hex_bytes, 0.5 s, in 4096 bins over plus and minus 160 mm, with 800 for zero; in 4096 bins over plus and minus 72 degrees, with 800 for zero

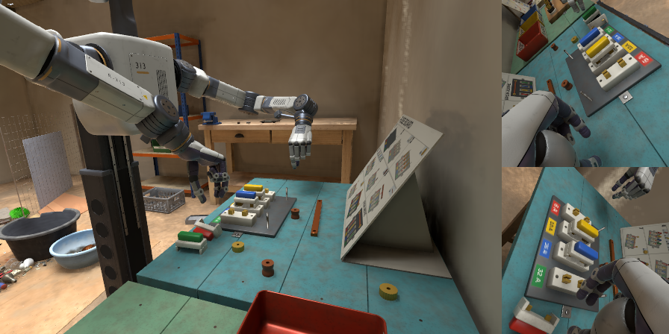R -109 228 630, 15 97 -19, 69 3 72, 32, tips 15 23 125, 23 70 126, 6 71 126, -10 40 66, -22 40 59. L 149 240 943, 0 100 0, 36 0 93, 13, tips 15 -27 125, 15 -67 125, 6 -43 74, -10 -40 66, -21 -39 60. Base. Camera 1138, -1 25 97, 100 5 0

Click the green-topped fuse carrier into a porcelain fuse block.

7DB6228D77B78AA6B0C1E8018297FC8007E98008007FD8008017FA80A8067F380C800800800800800800DE6800800800800800800800800800800800800800800800800800800
